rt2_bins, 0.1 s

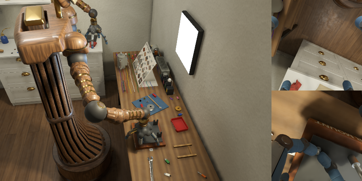R 418 -562 871, 0 -1 -100, 54 84 0, 6, tips 0 -12 165, 117 0 177, 2 14 165, -116 0 177. L 330 528 1127, 0 0 -100, -49 -87 0, 195, tips 0 110 179, 110 0 179, 0 -110 179, -110 0 179. Base. Camera 17 -1461 2166, 27 72 -64, 94 -33 2

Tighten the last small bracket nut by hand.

0 128 128 128 128 128 122 255 128 128 128 128 128 128 128 128 128 128 128 128 128 128 128 128 128 128 0 128 128 128 128 128 128 128 128 128 128 128 128 128 128 128
